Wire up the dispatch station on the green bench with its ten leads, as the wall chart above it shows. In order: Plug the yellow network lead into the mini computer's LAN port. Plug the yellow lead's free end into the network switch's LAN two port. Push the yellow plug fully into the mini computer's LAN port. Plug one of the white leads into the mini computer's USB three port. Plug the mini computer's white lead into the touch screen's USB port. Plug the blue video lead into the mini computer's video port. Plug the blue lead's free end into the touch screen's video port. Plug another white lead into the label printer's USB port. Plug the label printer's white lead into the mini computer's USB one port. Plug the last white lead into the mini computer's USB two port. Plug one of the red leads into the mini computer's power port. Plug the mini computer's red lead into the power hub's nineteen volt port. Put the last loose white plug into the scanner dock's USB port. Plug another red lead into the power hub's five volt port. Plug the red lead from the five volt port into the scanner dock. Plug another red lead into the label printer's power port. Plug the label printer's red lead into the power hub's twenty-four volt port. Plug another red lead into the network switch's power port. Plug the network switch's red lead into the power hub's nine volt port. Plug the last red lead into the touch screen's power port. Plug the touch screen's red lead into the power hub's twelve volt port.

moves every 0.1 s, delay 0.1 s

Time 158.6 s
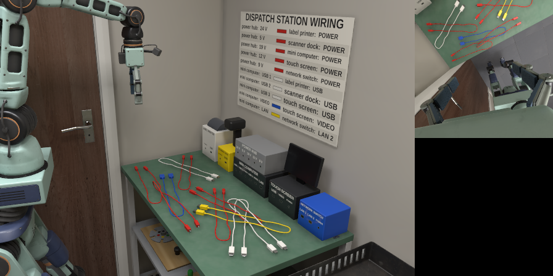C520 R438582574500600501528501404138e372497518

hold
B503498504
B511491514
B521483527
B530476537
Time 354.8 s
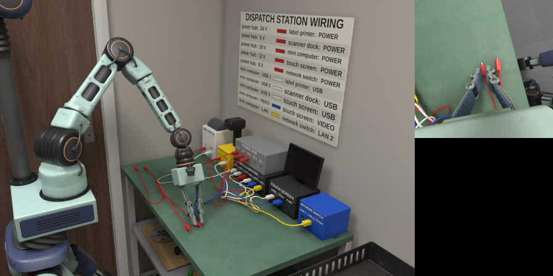C520 R493675525521591464413500451011e426543565

hold
hold
R499488501
R500474502500499500500
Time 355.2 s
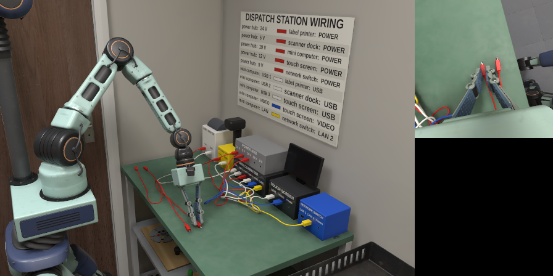C520 R493675525521591463413500451011e426543565

R503459501500495500500
R509451498500489500500
R520452494500484500500
R530460490499481500500
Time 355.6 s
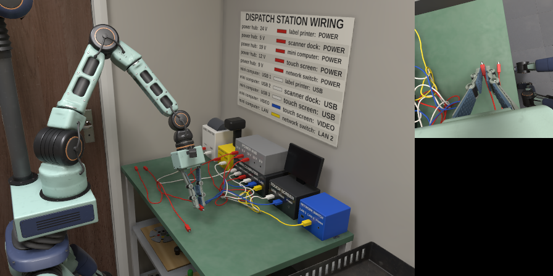C520 R496656525525591467420501441011e417532557

R539470487499479500500
R543480485500477499500
R544488483501476499500
R545492483502475499500
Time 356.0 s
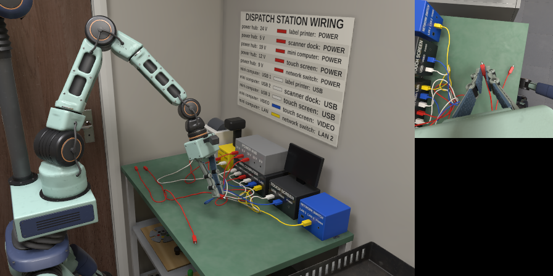C520 R513644519535591476443500418011e420524542

R545495483502474499500e529500461
R545497483501474499500e529504465
R545499484501474499500e531508463
R544501484502475499500e532511459
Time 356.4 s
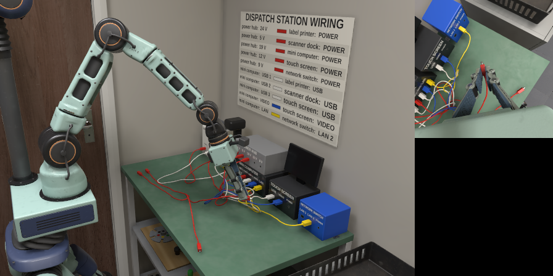C520 R532642512541591492479501402011e433524526

R545503484502475499500e534516456
R546506483502475500500
R547510484502476500500
R550514484502477499500
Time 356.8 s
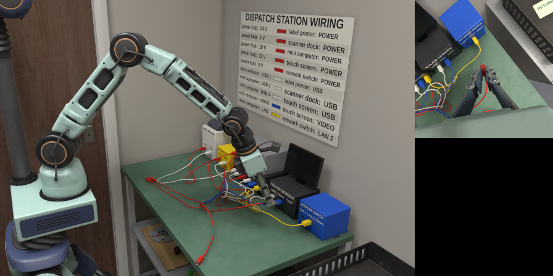C520 R552644504540591509516503401011e448531509

R549521488501480499500
R547528492501482499500
R541536498501487499500
R533540502501492499500
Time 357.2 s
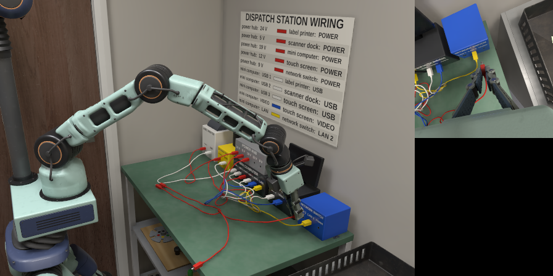C520 R573653499535591521544504410011e466552495

R521534506
R512524507
R505512505
R501505502
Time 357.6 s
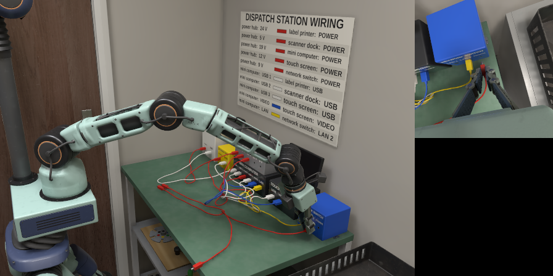C520 R581666501535591524548504412011e475570493

hold
hold
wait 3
R502500500
R504499500
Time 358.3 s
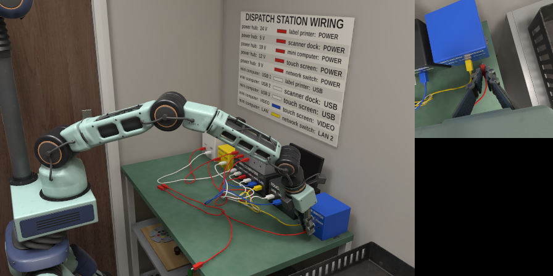C520 R581666501535591523548504412011e476570493

R504499501
R504499502
R505500503
R506501503
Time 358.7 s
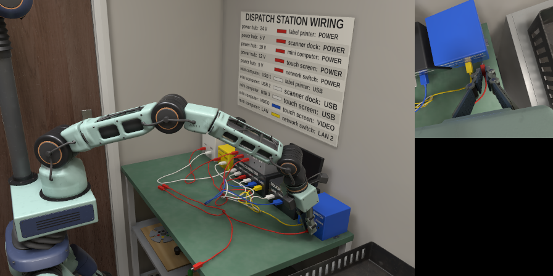C520 R583666501535591523548504412011e476572494

R507501503
R508499504
R507500504
hold
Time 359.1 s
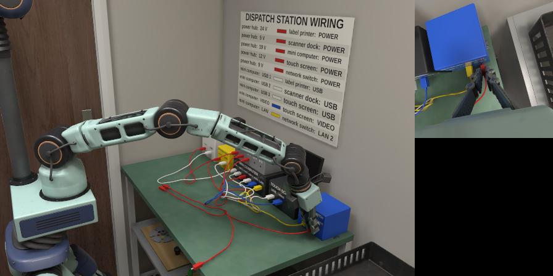C520 R585666502534591523548505412011e478577495

hold
R505500503
R507500504
R508500505
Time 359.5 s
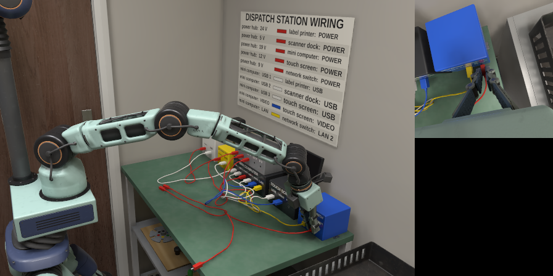C520 R586666503534591523548505412011e478578495

R508500505
hold
hold
R502500501
